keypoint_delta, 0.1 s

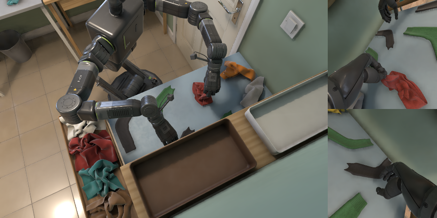R -1 936 263, 0 100 0, 66 0 -75, 30, tips 15 24 124, 21 70 125, 4 69 125, -12 70 122, -27 72 109. L 191 935 497, 0 100 0, 11 0 99, 0, tips 12 -42 125, 20 -47 124, 4 -54 126, -13 -48 121, -27 -49 110. Base. Camera 1043, -3 92 40, 100 3 0

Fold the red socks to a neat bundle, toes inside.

R500500500497500503503500497t500500500i500500500m500500500r500500500l500500500 L499497508502501500496501501t508468484i499515493m501512494r500500500l500500500 B500500500
